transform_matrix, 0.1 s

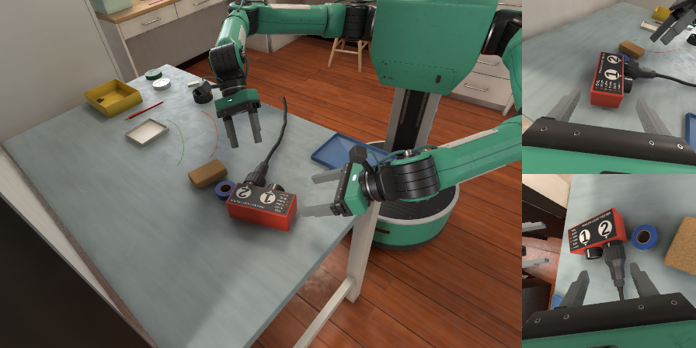R 743 -290 932, 43 43 -79, 17 -90 -40, 66. L 819 -66 910, 17 -87 -47, -98 -19 -1, 90. Camera 1248 131 1429, -58 -44 -69, -52 85 -11
right matrix: 0.887 0.167 0.430 0.743 -0.039 -0.902 0.431 -0.290 0.459 -0.399 -0.794 0.932; gripper: 0.066
left matrix: 0.083 -0.982 0.171 0.819 -0.464 -0.190 -0.865 -0.066 0.882 -0.008 -0.471 0.910; gripper: 0.090

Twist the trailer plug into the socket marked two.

right matrix: 0.889 0.166 0.427 0.724 -0.039 -0.901 0.431 -0.297 0.457 -0.400 -0.795 0.961
left matrix: 0.083 -0.982 0.168 0.817 -0.463 -0.187 -0.866 -0.055 0.882 -0.006 -0.471 0.936
